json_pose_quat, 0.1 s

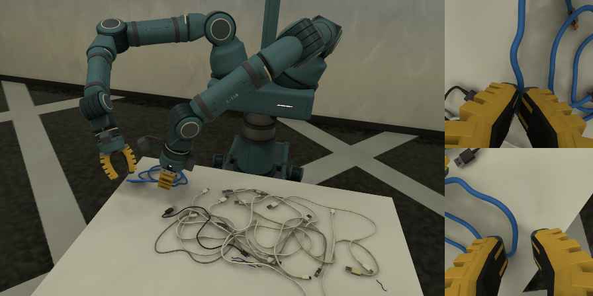R 592 -318 61, 32 46 -83, 69 -72 -13, 25. L 599 -185 62, 5 -29 -96, -100 -9 -2, 0. Camera 1243 102 611, -83 -18 -53, -23 97 3
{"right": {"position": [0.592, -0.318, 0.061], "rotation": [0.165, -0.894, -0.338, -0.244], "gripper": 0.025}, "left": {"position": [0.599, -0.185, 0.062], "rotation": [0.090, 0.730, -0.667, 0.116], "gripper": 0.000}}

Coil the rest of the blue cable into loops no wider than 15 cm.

{"right": {"position": [0.594, -0.315, 0.059], "rotation": [0.183, -0.924, -0.241, -0.236], "gripper": 0.024}}
